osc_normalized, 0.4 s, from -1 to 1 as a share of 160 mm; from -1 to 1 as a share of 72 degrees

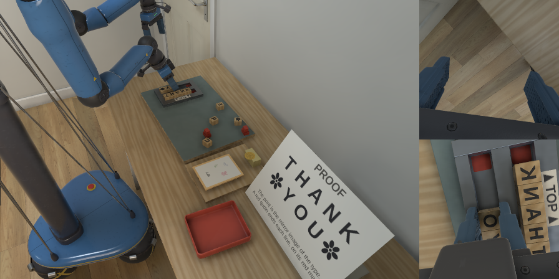R 520 -94 48, 37 -11 -92, -29 -96 0, 27. L 612 143 159, 9 -4 -100, -93 -35 -7, 94. Camera -132 -1029 817, 49 52 -70, 73 -68 0

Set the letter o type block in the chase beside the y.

[0.000, 0.000, 0.000, 0.000, 0.000, 0.000, 0.22, 0.000, 0.000, 0.000, 0.000, 0.000, 0.000, -1.00]
